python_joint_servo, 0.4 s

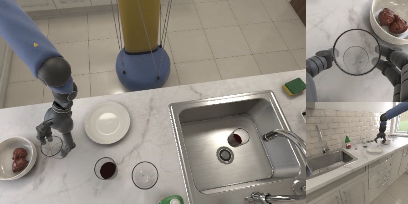R joints 94 42 -118 84 -62 -32 -94, 960 -480 981, 43 -42 -80, -69 -72 0, 70, tips 0 -49 177, 15 45 178, -15 43 179. Torso joints 848. Camera 1202 -159 1772, -42 10 -90, 17 99 3
arm.servo_j([1.641, 0.728, -2.063, 1.468, -1.091, -0.554, -1.640])
arm.gripper.move(0.070)
arm.move_thumb(0.000, -0.049, 0.177)
arm.move_index(0.015, 0.045, 0.178)
arm.move_middle(-0.015, 0.043, 0.179)
torso.move(0.848)

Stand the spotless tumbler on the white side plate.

arm.servo_j([1.661, 0.735, -2.054, 1.485, -1.118, -0.549, -1.632])
arm.gripper.move(0.053)
arm.move_thumb(0.000, -0.026, 0.172)
arm.move_index(0.015, 0.027, 0.175)
arm.move_middle(-0.015, 0.028, 0.175)
